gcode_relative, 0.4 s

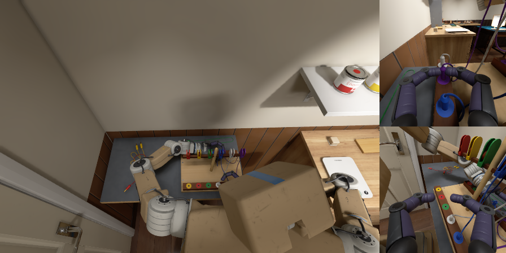R 228 90 158, 14 94 -30, 99 -14 0, 27, tips 0 -22 130, 0 21 131. L 448 60 64, 15 -97 -17, -99 -16 2, 4, tips 0 11 129, 0 -10 130. Base. Camera -75 182 1012, 57 9 -82, 15 -99 0

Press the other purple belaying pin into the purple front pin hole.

T1 G91 G1 X-0.5 Y0.0 Z0.1 A0.0 B0.0 C0.0 S27.7
T2 G91 G1 X-0.5 Y-0.1 Z-10.8 A0.0 B0.0 C0.0 S0.0
